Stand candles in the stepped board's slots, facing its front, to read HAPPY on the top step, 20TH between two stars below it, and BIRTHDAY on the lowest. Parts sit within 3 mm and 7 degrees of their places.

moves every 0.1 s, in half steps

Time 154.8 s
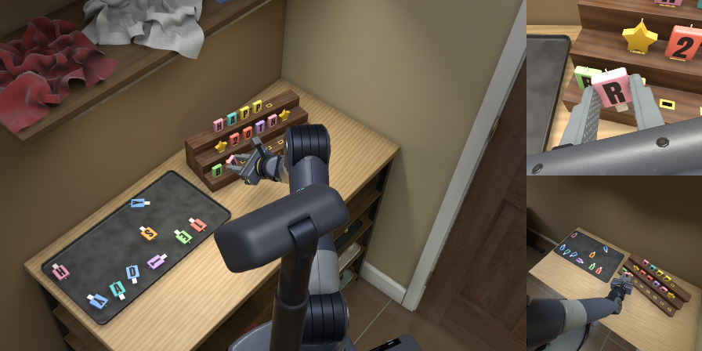C548 R489844565435548559557479580031e529744483

R556502570493550540500
R536506555495540532500
R520506541497530527500
R506506525500518519500
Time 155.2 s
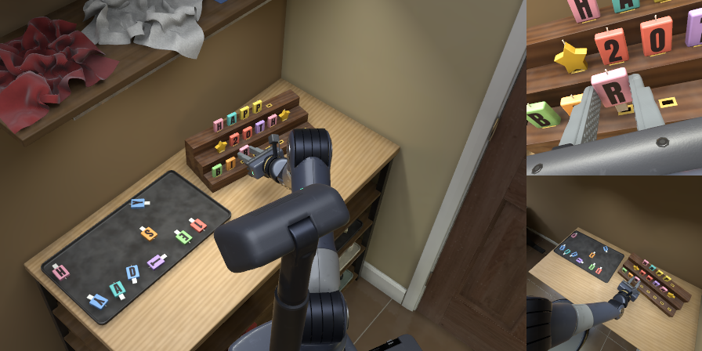C548 R496846576443536574579498561031e532752488

R498504512501508509500
R497500503499504502500
hold
hold
hold
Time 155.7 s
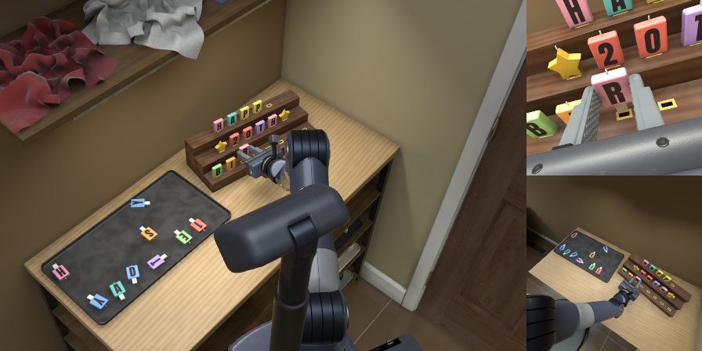C548 R496846577445535575581499559031e531753489

R499506497499500502500
R499512497
R499512497
R501510498
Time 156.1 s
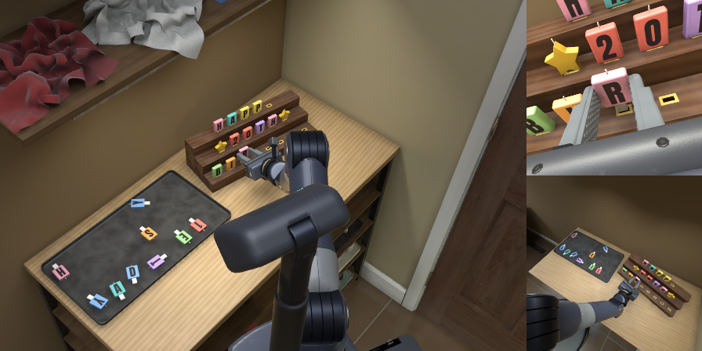C548 R496849577444535575581500559031e531755490

R501510498
R501510498
R501506498
hold
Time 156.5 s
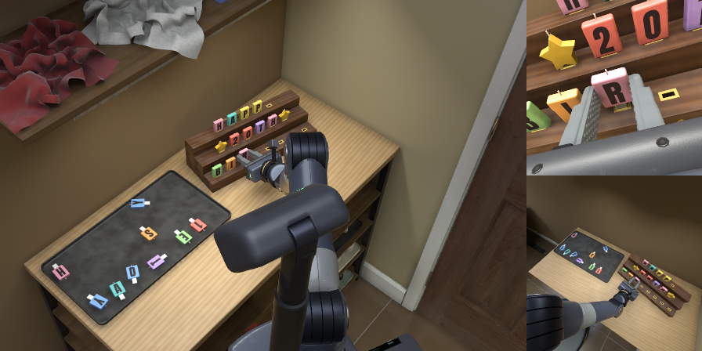C548 R496851577444535575581500559031e530757491

hold
R501504498
R501512498
R501514496
R501508496500500500510
